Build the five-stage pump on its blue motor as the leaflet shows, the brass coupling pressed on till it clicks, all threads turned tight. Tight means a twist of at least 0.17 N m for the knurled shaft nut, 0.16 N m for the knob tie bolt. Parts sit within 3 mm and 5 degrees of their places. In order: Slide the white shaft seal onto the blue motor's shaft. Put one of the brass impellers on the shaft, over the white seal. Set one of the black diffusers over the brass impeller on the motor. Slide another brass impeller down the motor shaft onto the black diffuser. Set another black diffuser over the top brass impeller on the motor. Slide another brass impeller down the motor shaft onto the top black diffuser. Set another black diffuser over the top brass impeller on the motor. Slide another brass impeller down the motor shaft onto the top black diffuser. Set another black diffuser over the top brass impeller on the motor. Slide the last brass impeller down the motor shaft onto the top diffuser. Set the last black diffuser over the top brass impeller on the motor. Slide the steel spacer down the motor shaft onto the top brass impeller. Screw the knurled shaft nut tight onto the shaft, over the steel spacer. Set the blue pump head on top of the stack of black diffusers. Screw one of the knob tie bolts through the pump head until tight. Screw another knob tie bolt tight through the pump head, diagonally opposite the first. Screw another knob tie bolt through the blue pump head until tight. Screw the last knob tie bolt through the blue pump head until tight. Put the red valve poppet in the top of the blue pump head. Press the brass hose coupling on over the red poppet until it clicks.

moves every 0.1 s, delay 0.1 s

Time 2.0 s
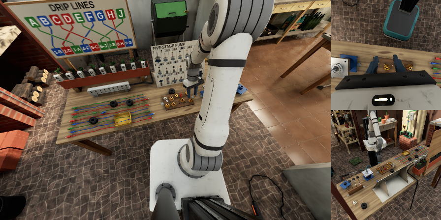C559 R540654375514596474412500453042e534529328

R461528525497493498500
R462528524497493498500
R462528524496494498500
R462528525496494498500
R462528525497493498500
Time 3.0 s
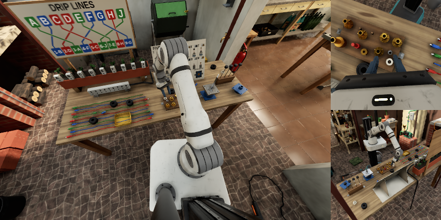C559 R499684400530589467426500433042e505567356

R489508507
R496503503
R500500501500500500500
hold
R500500499
R500500498500502500500
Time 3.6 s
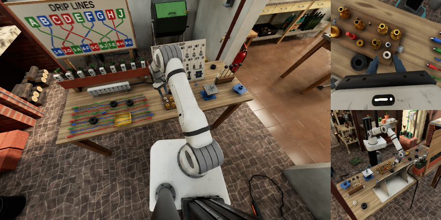C559 R496686402531589467427500431042e503571357

R501499498500505500500
R501499498500510500500
R500499497500515500500
R500499497500517500500
R499499498500518500500
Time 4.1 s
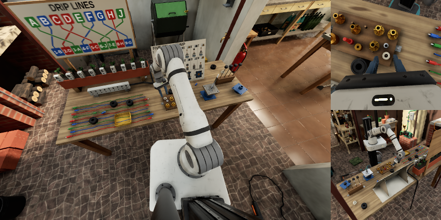C559 R496686401525589462416500445042e506571358

R499499498500519500500
R499499498500519500500
R499499498500519500500
R499499498500519500500
R499499498500519500500
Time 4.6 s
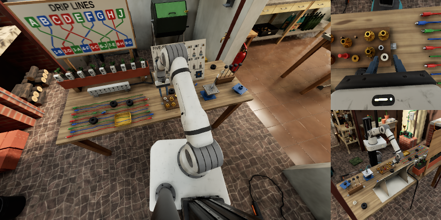C559 R496686400510589456402500478042e510571360

R499499498500519500500
R499499498500519500500
R499499499500519500500
R499498499500518500500
R499499499500519500500
